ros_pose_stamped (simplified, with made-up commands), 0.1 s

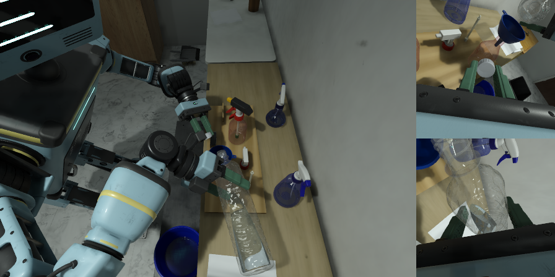R 605 -217 214, 82 -20 -54, 55 3 83, 67. L 522 4 146, 45 -79 -42, -69 -61 39, 29. Base. Camera 571 -426 720, -6 58 -81, 100 3 -5
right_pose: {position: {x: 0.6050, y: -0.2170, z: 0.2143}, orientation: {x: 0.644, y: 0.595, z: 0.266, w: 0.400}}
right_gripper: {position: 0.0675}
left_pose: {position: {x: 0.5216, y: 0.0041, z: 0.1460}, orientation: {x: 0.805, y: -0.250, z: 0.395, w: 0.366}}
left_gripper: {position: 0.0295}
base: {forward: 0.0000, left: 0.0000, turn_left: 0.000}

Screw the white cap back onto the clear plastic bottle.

right_pose: {position: {x: 0.6049, y: -0.2167, z: 0.2146}, orientation: {x: 0.641, y: 0.596, z: 0.262, w: 0.405}}
right_gripper: {position: 0.0632}
left_pose: {position: {x: 0.5220, y: 0.0076, z: 0.1005}, orientation: {x: 0.756, y: -0.357, z: 0.456, w: 0.305}}
left_gripper: {position: 0.0000}
base: {forward: -0.0001, left: 0.0002, turn_left: 0.000}
